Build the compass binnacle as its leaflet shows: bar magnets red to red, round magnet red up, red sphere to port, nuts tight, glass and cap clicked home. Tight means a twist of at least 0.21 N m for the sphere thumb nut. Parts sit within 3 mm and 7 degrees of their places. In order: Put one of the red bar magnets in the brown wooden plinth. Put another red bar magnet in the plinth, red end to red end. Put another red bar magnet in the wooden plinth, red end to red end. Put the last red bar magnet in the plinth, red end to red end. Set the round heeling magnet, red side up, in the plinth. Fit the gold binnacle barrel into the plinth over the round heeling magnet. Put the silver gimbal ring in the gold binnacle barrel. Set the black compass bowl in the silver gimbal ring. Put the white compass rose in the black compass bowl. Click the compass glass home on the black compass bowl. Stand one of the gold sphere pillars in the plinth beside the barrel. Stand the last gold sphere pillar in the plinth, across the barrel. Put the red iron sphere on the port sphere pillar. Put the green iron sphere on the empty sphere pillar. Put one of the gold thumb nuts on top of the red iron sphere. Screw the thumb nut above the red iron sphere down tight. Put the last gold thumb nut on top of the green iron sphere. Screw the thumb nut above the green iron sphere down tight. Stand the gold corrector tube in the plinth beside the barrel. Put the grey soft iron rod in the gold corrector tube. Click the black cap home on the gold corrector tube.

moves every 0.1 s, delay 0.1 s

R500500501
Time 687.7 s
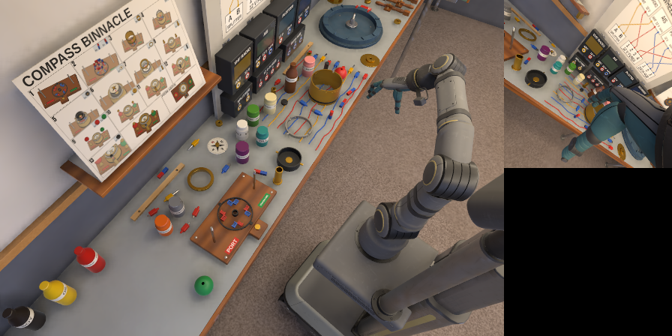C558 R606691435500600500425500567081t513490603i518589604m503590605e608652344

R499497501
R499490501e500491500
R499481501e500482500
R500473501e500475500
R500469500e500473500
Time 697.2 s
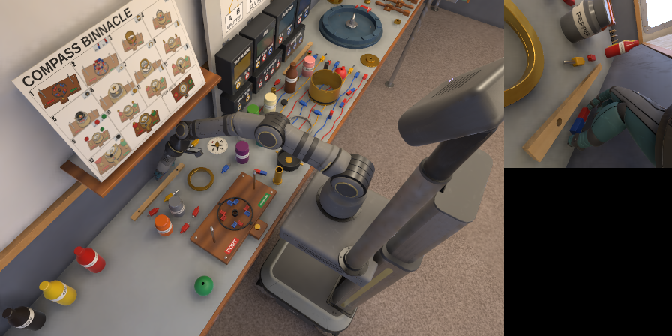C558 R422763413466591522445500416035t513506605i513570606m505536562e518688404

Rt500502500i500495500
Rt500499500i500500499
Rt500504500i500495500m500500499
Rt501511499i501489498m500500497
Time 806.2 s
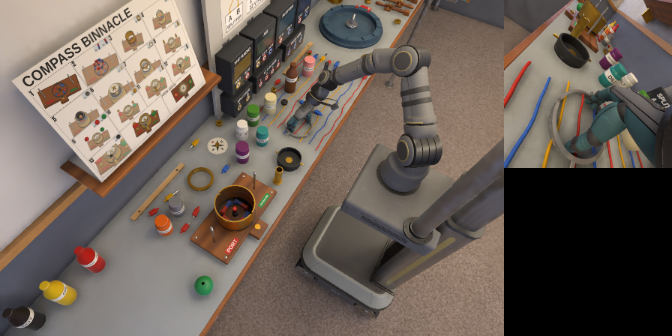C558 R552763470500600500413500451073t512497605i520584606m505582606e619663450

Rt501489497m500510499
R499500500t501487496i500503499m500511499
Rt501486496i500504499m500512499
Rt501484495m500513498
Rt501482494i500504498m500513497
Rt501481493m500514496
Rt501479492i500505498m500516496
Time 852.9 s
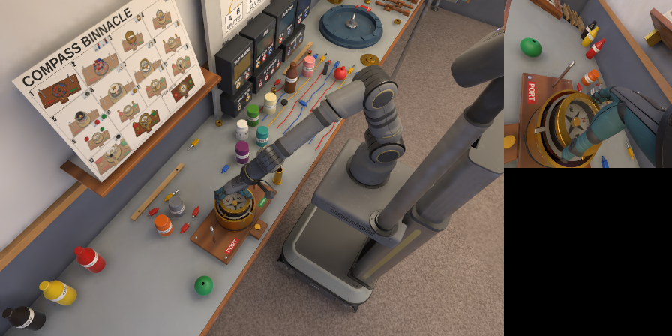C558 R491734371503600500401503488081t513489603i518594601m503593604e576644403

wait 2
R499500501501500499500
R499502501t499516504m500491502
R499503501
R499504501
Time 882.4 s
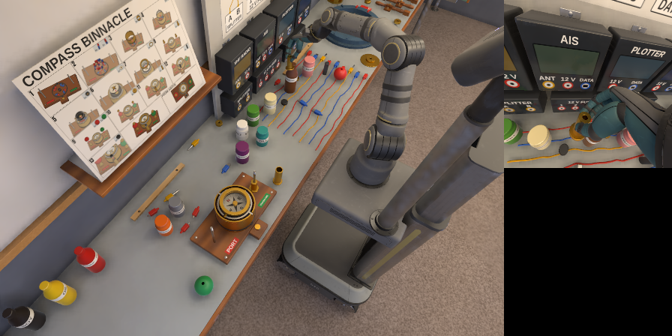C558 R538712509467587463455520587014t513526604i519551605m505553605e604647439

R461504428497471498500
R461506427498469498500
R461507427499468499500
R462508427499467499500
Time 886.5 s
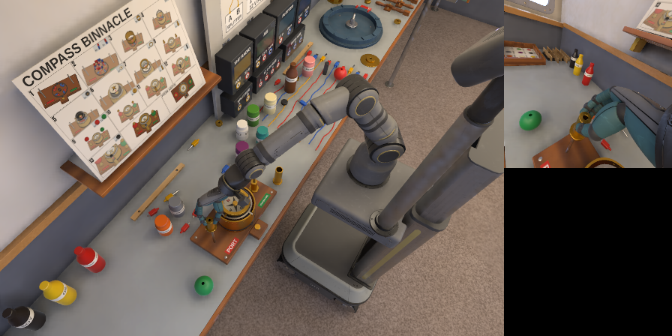C558 R474720347497590457400499505013t512526604i519551605m505553605e567650401

hold
hold
hold
hold
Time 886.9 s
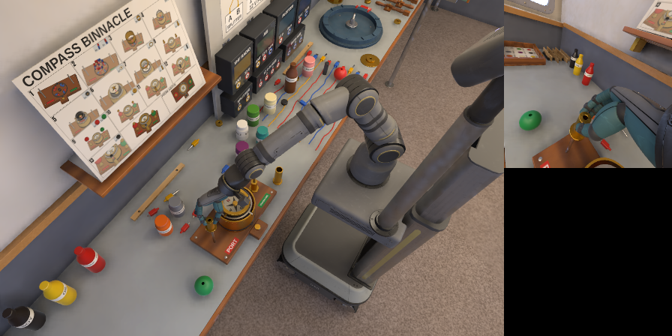C558 R473720347497590457400499505013t512526604i519551605m505553605e567650401

hold
R501497501
R501496501
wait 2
R500498501
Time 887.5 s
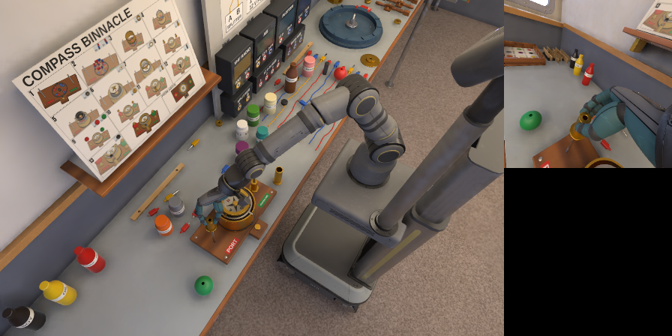C558 R474719347497590457400499505013t512526604i519551605m505553605e567650401

hold
Rt502517494i499491497
hold
hold
hold
R501498502
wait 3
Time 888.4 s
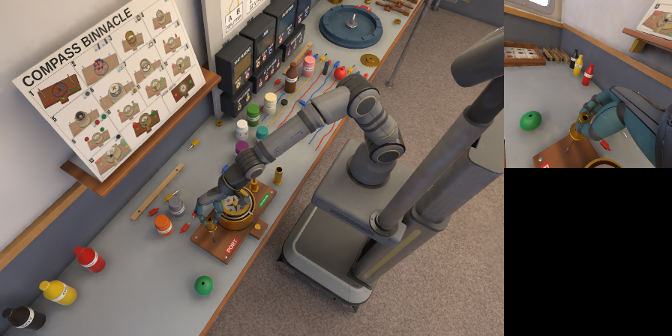C558 R474719347497590457400499505013t512526604i520551605m505553605e567650401

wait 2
R501499500501500501500
R501500499
R501501499
R501502500
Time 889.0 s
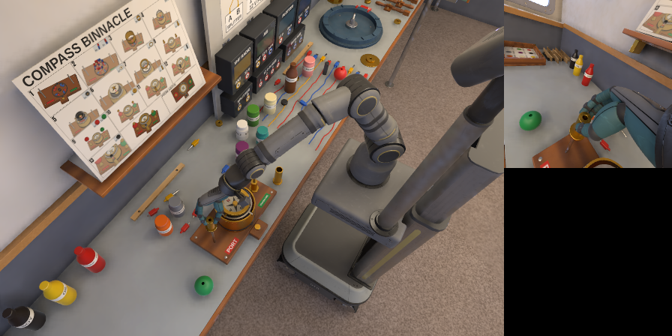C558 R474719347496590457400498505013t512526604i520551605m505553605e567650401

R500502502
R500503502
R500503501
R501503501
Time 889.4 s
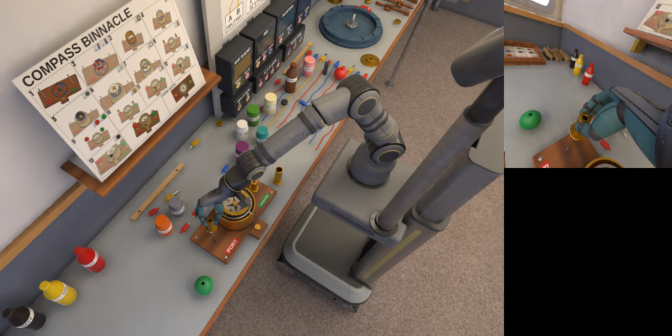C558 R474720347496590458400498505013t512526604i520551605m505553605e567650401

R501503501
R501502501
hold
R500500501
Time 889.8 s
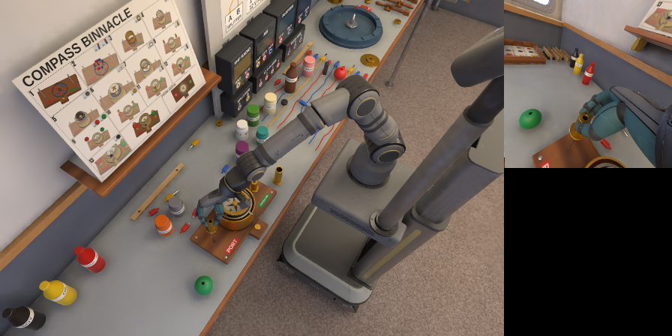C558 R474721347496590458400498505013t512526604i520551605m505553605e567650400

hold
hold
hold
R501510501
R501523501
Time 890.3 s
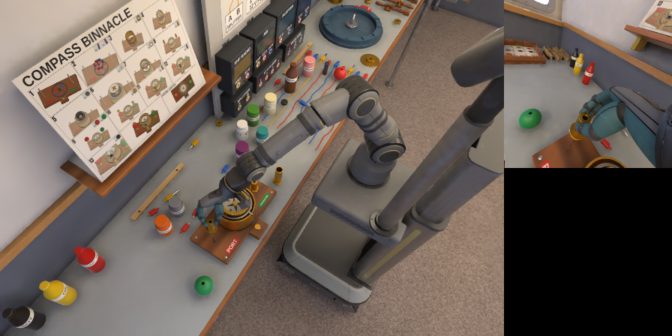C558 R474722347496590458400498505013t512526604i520551605m505553605e567650400

R500539501
R500549501
R501553501
R501550502
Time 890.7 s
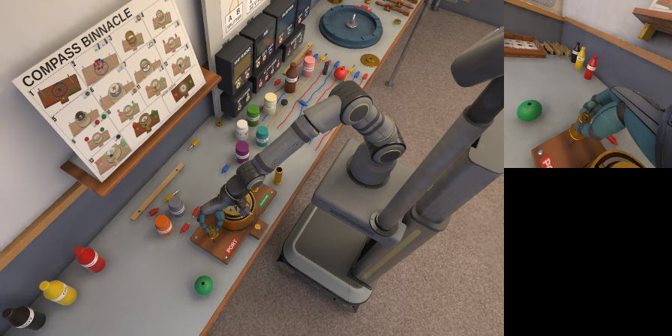C558 R474734347496590458400498505013t512526604i520551605m505553605e563653399

R501543502
R501534502
R501521502
R501510501
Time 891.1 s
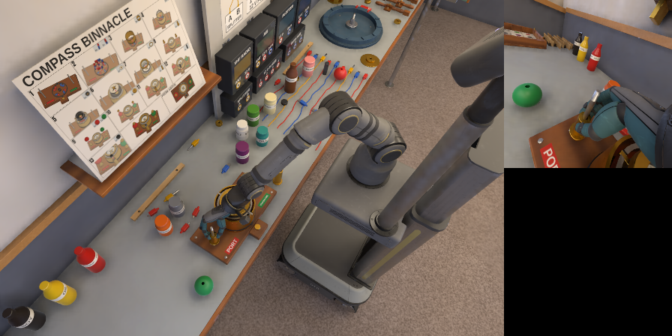C558 R474748347496590457400498504013t513526604i520551605m505553605e558658395

hold
hold
hold
Rt501513496i498493497m500493497
Rt500504499i499497499m500498499
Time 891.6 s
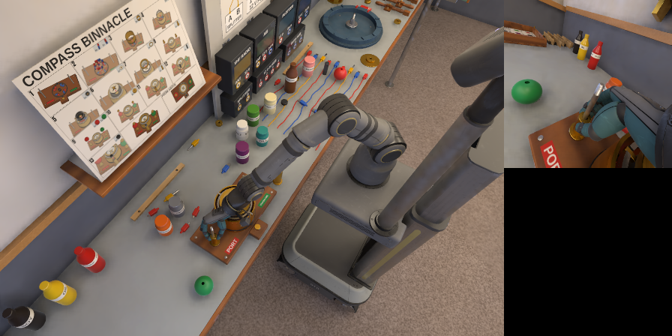C558 R474750347496590457400498505013t513526604i520551605m505553605e557660394

Rt500499500i500501500m500501500
Rt500499500m500501500
Rt500498500i500502500m500502500
Rt500498500i500502500m500502500
Rt500494500i500507500m500506500
Rt500489500i500512500m500511500
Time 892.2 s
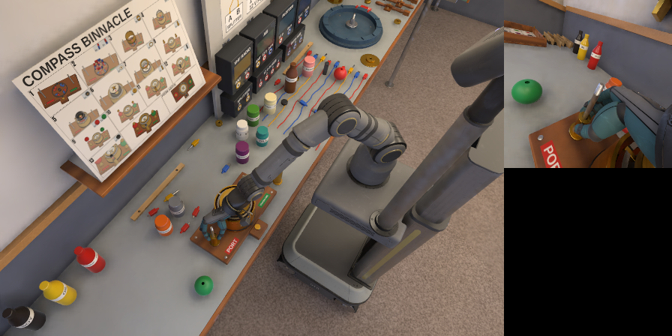C558 R474750347496590458400498505019t513523604i520554605m505556605e557659394

Rt500485500i500516500m500515500
Rt500482500i500518500m501517500
Rt500484500i500516500m501515500
Rt500489500
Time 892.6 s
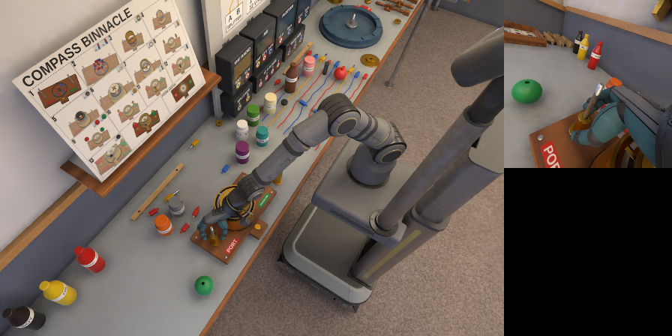C558 R474750347496590458400498505049t513509604i520570606m505571605e557659394

Rm500505500
hold
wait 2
R500498501
R500489501
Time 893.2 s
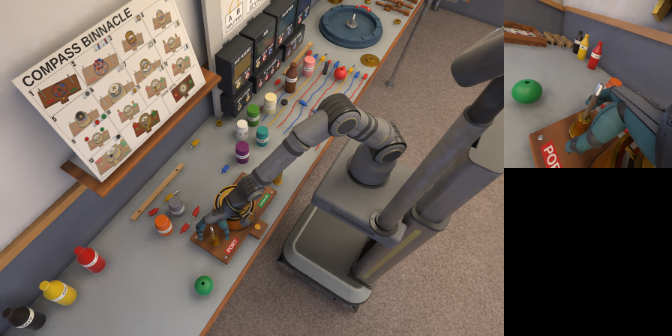C558 R474750347496590458400498505070t512498604i520581606m505580605e557659394

R500477501
R500462501
R501451502
R505444509499498499500
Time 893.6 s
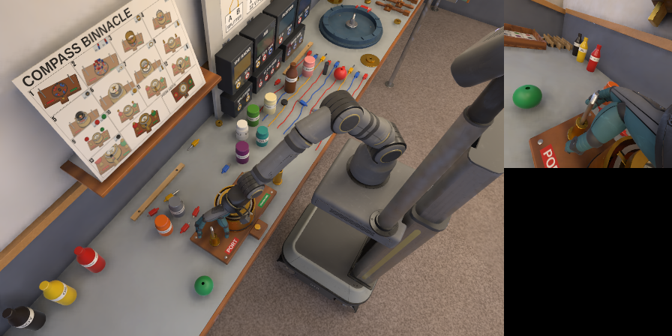C558 R474744347496590458400498505070t512498604i520581606m505580605e559657396

R511444520499496497500
R521458538499493495500
R530474553499490492500
R537488564499487490500
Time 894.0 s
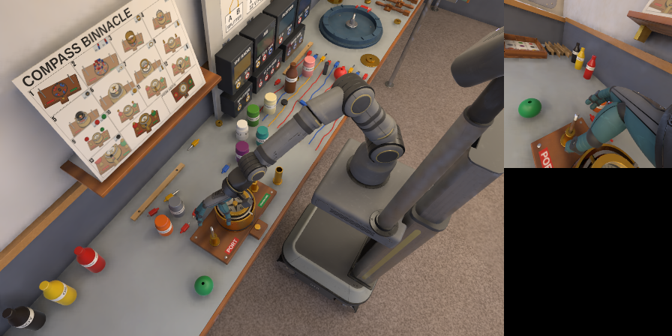C558 R477727352499590457400500502070t512498604i520581606m505580605e566650406

R540494569498485488500
R541497570498484487500
R541498571498484486500e525507552
R541499571499484485500e523509544
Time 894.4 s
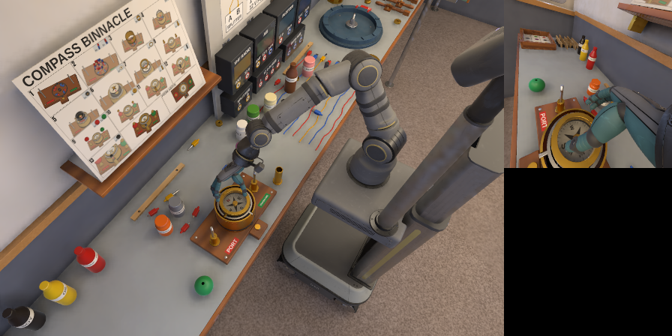C558 R489725373516589457401512488070t512498604i520581606m505580605e574649425

R541499572499484485500
R541500571500485485500
R541501570500486485500
R541502569502487486500
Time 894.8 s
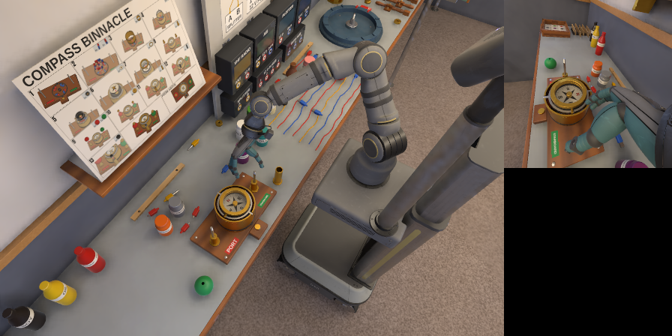C558 R503724396537585462408527471070t512498604i520581606m505580605e581651438

R541503570503489487500
R543504570504493490500
R544506571505497494500
R545508571506501498500e532495505
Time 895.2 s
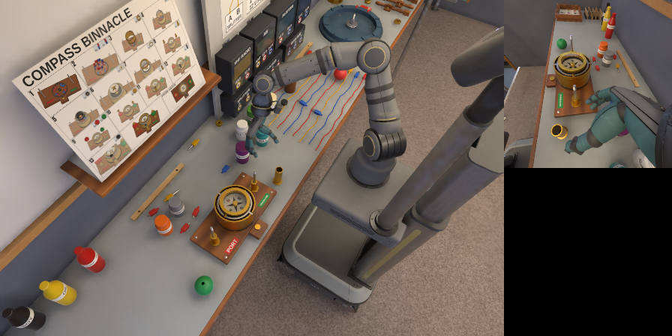C558 R516725418552580469417540462070t512498604i520581606m505580605e587652443

R545510571508505502500e535493502
R546511571509509506500
R546512571510511509500
R547512570510513511500
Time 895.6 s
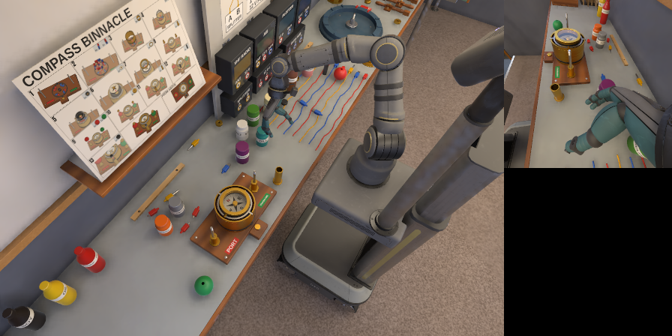C558 R530728441550582473415541468070t512498604i520581606m505580605e598650444

R547513569511514512500
R547513569512515513500
R547513568513516514500
R547513568513516514500
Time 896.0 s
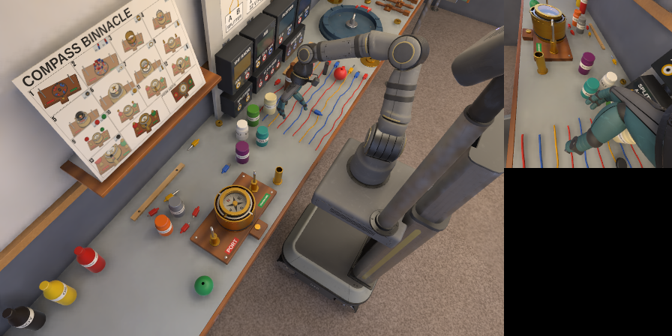C558 R544733464534591477406532486070t513498604i520581606m505580605e610648441

R548513568513516514500e539512502
R548512567512516513500e539517505
R549510567512516512500
R550509566511516510500
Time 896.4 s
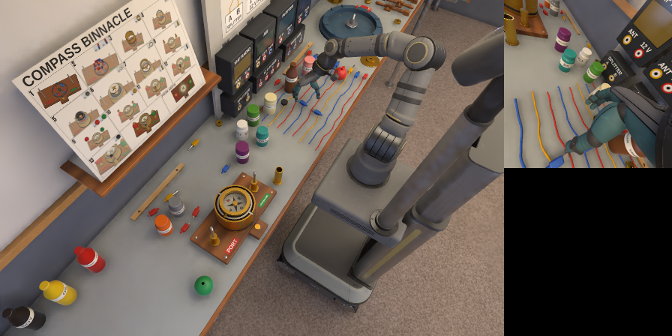C558 R559737486515598485402516507070t513498604i520581606m505580605e623651441

R552508566509517508500
R553507565507517506500
R553505564506517505500
R553505563505516503500
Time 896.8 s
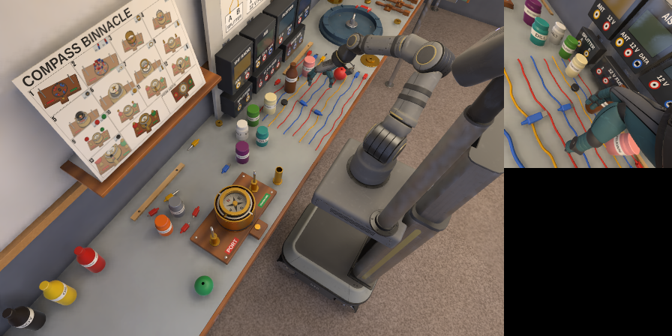C558 R575740508503600494404504526070t513498604i520581606m505580605e632659445

R553505562504516502500
R550505559503515500500
R546506554503514499500
R538509545502512499500
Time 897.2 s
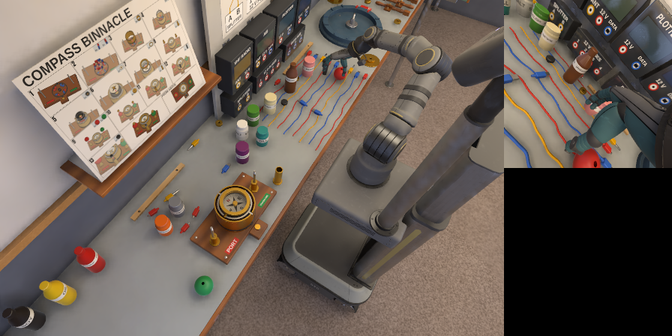C558 R592741529498600498410499543070t513498604i520581606m505580605e636667450

R530511536502510498500
R518510523
R508505513
R503502505
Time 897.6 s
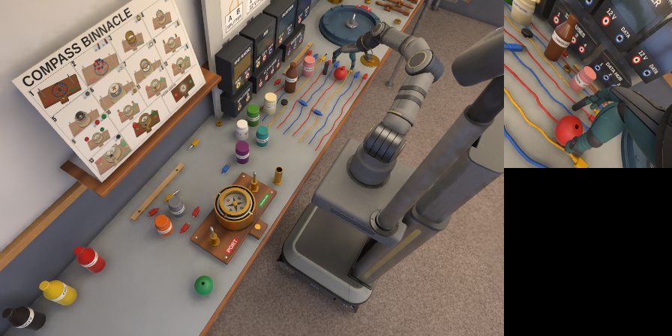C558 R603744542500600500415500553070t513498604i520581606m505580605e635675456

hold
hold
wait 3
R498499499
hold
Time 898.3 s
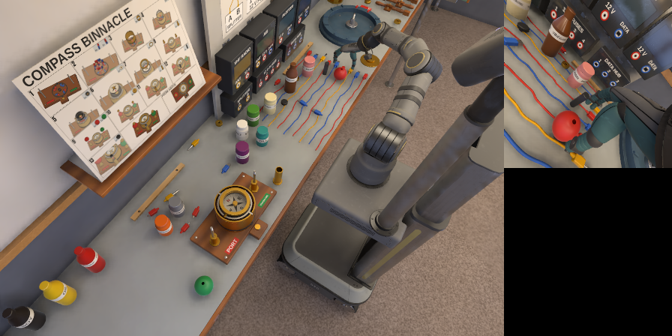C558 R604745543500600500416500554070t513498604i520581606m505580605e635675457

hold
R499500500
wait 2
R498506500
R497512500
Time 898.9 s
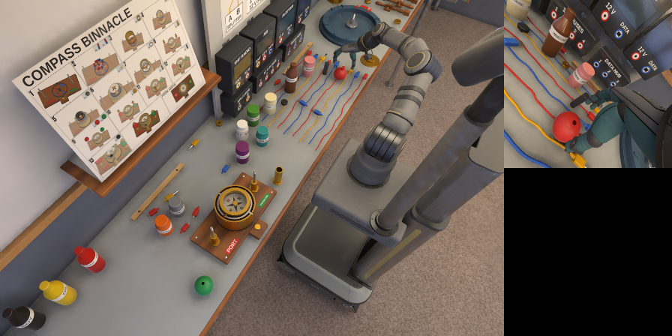C558 R604745543500600500416500554070t513498604i520581606m505580605e635675457

R497520501499501500500
R498525501
R499527500
R500526500500500500500
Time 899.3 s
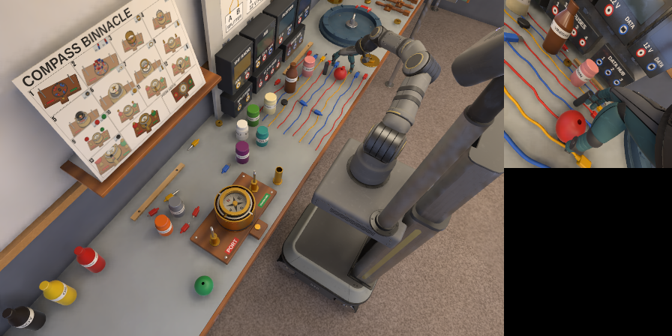C558 R603750543500600500416500555070t513498604i520581606m505580605e635678458

R499522499
R499517500
R499511500
hold
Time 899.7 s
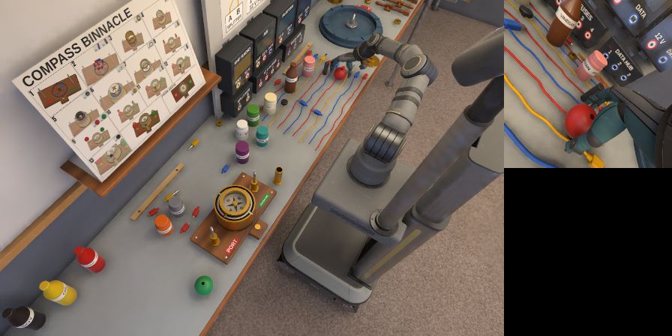C558 R603758543500600500416500555070t513498604i520581606m505580605e636682459

hold
hold
hold
Rt500505500i500496500m500495500
hold
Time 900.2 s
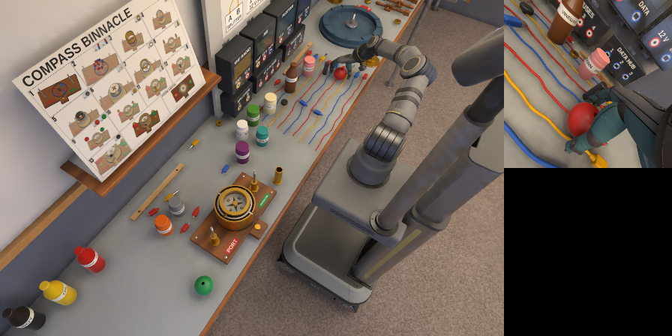C558 R603759543500600500416500555070t513498604i520581606m505580605e636682460

Rt500505500i500496500m500495500
Rt500505500i500496500m500495500
Rt500505500i500496500m500495500
Rt500505500i500496500m500495500
